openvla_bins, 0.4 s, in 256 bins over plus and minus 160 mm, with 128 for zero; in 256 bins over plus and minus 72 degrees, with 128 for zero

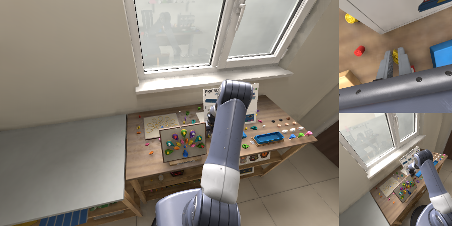R 274 151 934, 0 70 71, 99 -8 8, 13. Base. Camera 785, 0 -71 -71

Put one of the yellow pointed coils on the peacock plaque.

127 117 118 128 127 127 21 128 128 128
